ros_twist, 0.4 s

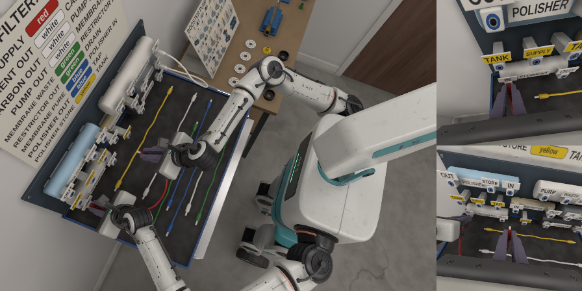R 586 113 170, 71 0 -70, 0 -100 0, 11. L 683 309 65, 70 0 -71, 0 -100 0, 12. Base. Camera 342 350 1030, 5 -38 -92, -93 -36 10

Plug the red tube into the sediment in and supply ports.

right_twist: {linear: {x: -0.001, y: 0.011, z: 0.000}, angular: {x: 0.10, y: 0.01, z: 0.00}}
right_gripper: {position: 0.000}
left_twist: {linear: {x: -0.020, y: 0.000, z: 0.016}, angular: {x: 0.00, y: 0.00, z: 0.00}}
left_gripper: {position: 0.024}
cmd_vel: {linear: {x: 0.000, y: 0.000}, angular: {z: 0.000}}
